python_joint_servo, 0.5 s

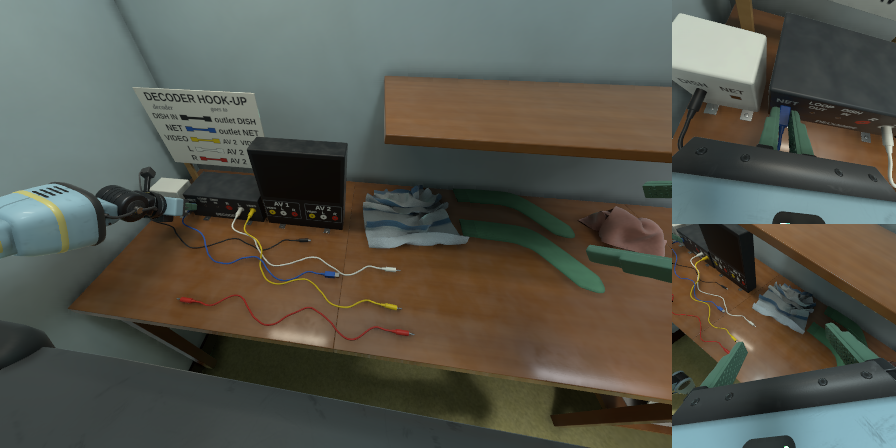R joints 38 69 20 140 -94 80 -6, 408 -308 365, 69 40 -60, 68 -65 34, 110. L joints 100 66 -106 71 -97 18 14, 634 555 65, 72 1 -70, 0 -100 -1, 14. Torso joints 449. Base. Head 9 47. Camera 168 12 563, 68 10 -73, 15 -99 0
right.servo_j([0.664, 1.206, 0.353, 2.445, -1.632, 1.388, -0.098])
right.gripper.move(0.110)
left.servo_j([1.748, 1.151, -1.854, 1.234, -1.698, 0.313, 0.247])
left.gripper.move(0.014)
torso.move(0.449)
base.move(0.000, 0.000, 0.000)
head.move(0.151, 0.819)

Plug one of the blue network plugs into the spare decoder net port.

right.servo_j([0.665, 1.207, 0.351, 2.445, -1.633, 1.387, -0.097])
left.servo_j([1.748, 1.155, -1.856, 1.243, -1.717, 0.310, 0.268])
left.gripper.move(0.032)
